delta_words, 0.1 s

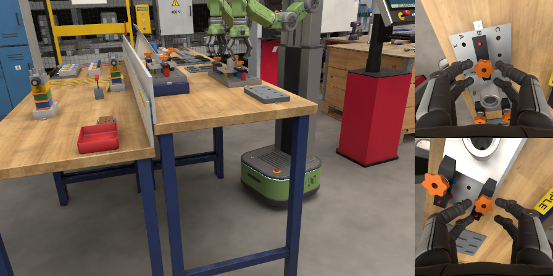R 42 215 1780, -1 100 0, -74 0 -67, 41, tips 18 -29 146, 18 28 146, -18 28 146, -18 -28 147. L 146 218 1599, -1 100 0, -100 -1 -7, 39, tips 19 28 147, 18 -28 147, -18 -27 146, -18 28 146. Base. Camera 1225, -1 37 93, 100 4 0

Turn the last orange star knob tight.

R left 6 up 38 away 12 tipaway 0 open 10t500495500i500505500m500505500r500495500 L right 6 up 40 near 10 open 10t500505500i500494500m500495500r500506500 B500500500
